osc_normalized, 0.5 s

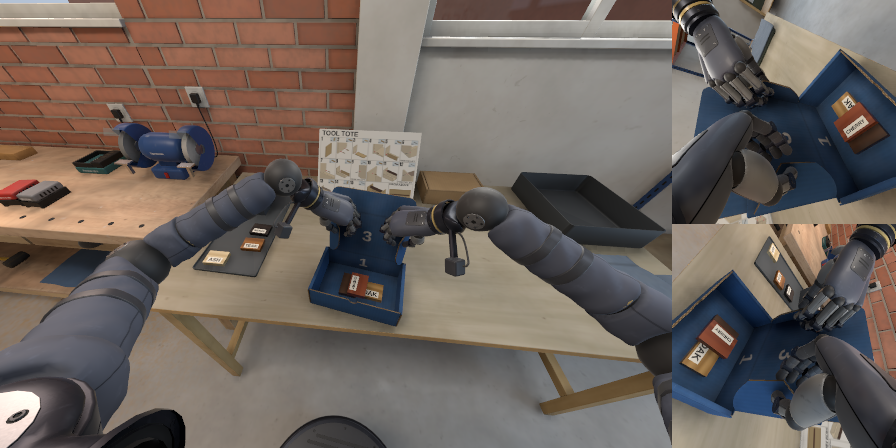R 539 -69 194, 37 -6 -93, 17 99 0, 16, tips 16 36 121, 21 64 123, 4 70 124, -13 71 122, -27 73 109. L 550 91 194, 38 1 -93, -3 100 0, 18, tips 16 -35 121, 21 -66 124, 4 -71 124, -12 -71 122, -27 -73 109. Base. Head 11 43. Camera 132 16 616, 72 15 -68, 20 -98 0

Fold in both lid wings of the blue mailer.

[-0.002, 0.000, 0.003, 0.000, 0.000, 0.000, -0.03, -0.017, -0.182, 0.029, 0.000, 0.061, 0.007, 0.000, 0.028, 0.004, 0.000, 0.026, 0.000, 0.002, 0.028, 0.000, 0.000, 0.000, 0.000, 0.000, 0.000, 0.000, -0.05, -0.007, 0.052, 0.006, 0.000, 0.000, 0.000, 0.000, 0.000, 0.000, 0.000, 0.000, 0.000, 0.000, 0.000, 0.000, 0.000, 0.000, 0.000, 0.000, 0.000]
